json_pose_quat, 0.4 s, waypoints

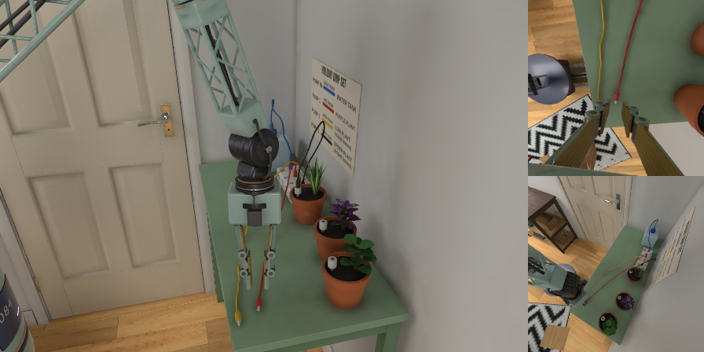R 707 -18 94, -4 -16 -99, 97 -24 0, 30. Camera 572 -754 776, 19 86 -47, 97 -22 -3
{"arm": {"position": [0.707, -0.018, 0.094], "rotation": [0.051, 0.786, 0.613, -0.065], "gripper": 0.030}}

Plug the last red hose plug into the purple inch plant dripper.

{"arm": {"position": [0.710, -0.007, 0.025], "rotation": [0.055, 0.791, 0.605, -0.068]}}
